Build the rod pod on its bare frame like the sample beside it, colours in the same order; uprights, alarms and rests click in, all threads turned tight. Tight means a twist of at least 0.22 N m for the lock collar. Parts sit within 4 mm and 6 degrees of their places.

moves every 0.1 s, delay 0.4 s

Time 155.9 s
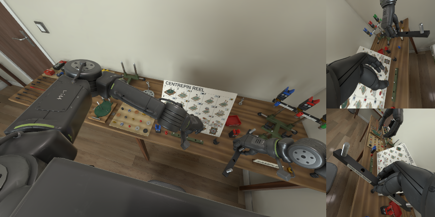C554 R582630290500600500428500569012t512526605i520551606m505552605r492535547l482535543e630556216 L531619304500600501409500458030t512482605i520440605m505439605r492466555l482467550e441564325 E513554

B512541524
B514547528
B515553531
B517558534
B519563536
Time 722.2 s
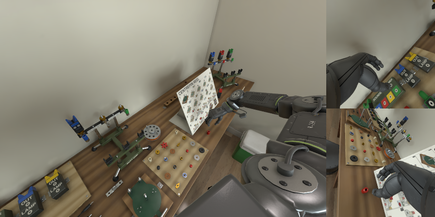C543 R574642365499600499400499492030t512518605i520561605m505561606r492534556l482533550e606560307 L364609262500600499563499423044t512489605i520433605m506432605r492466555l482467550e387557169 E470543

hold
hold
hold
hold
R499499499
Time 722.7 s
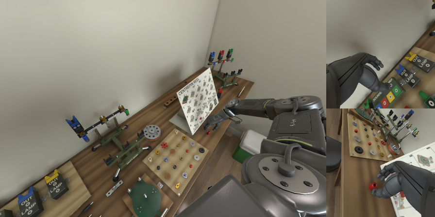C543 R574653365500600500400500492030t512518605i520561605m505561606r492534556l482533550e601564312 L364609262500600499563499423044t512489605i520433605m506432605r492466555l482467550e387557169 E470543

R498499498
hold
hold
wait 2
R501508501500499500500
R501517501
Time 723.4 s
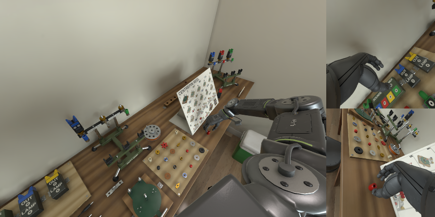C543 R573653365500600500400500492030t512518605i520561605m505561606r492534556l482533550e601564312 L364609262500600499563499423044t512489605i520433605m506432605r492466555l482467550e387557169 E470543

R501521501
R500519500
R500512499
hold
hold
hold
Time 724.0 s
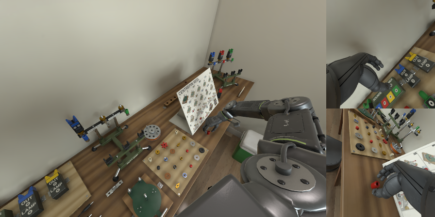C543 R574658366499600500400499492030t512518605i520561605m505561606r492534556l482533550e598567314 L364609262500600499563499423044t512489605i520433605m506432605r492466555l482467550e387557169 E470543

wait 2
Rt500506500i500495500m500494500
hold
Rt500506500i500495500m500494500
Rt500505500i500495500m500494500
Rt500505500i500495500m500494500
Rt500505500i500495500m500494500
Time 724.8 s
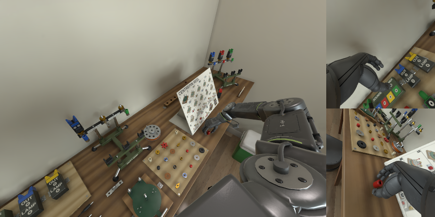C543 R574660366500600500400500492028t513519605i520560605m505559606r492534556l482533550e597569315 L364609262500600499563499423044t512489605i520433605m506432605r492466555l482467550e387557169 E470543

Rt500500499i500495500m500499500
Rt500500499i500495500m500500499
Rt500504499i500499500m500497499
Rt501510498i499499499m500494498r500500499
Rt501513497i499497498m500494498r500500497l501500498
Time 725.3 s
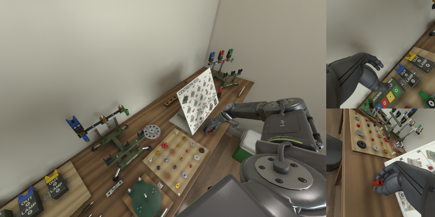C543 R574660366500600500400500492013t513526605i520552605m505551606r492534556l482533550e597569315 L364609262500600499563499423044t512489605i520433605m506432605r492466555l482467550e387557169 E470543

hold
Rt501510497m499494497l501500498
Rr500500498l500500498
Rr500500498l500500498
hold
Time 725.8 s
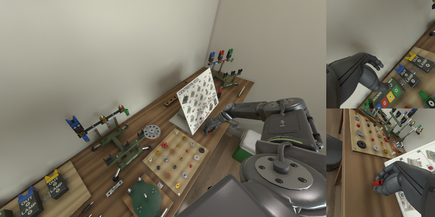C543 R574660366500600500400500492010t513527605i520550605m506550606r492534554l482533549e597569315 L364609262500600499563499423044t512489605i520433605m506432605r492466555l482467550e387557169 E470543

Rt500510497i499495499r500500498l500501498
Rr500500498
R499498499t500511497r500500498l500501498
R494490496i499495498m500494498r500501498
R486480491500499500500
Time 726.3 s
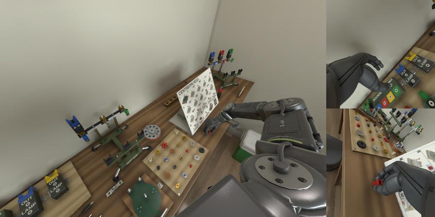C543 R574660366500600500400500492010t513527605i520550605m505550605r492534551l482533546e597569315 L364609262500600499563499423044t512489605i520433605m506432605r492466555l482467550e387557169 E470543

R472469482500498500500t501512497i499495498l500501499
R458461473m500493497r499501499
R447457466500497500500t501513496i499494498
R440455463500497500500
R438454462499496500500r500501499
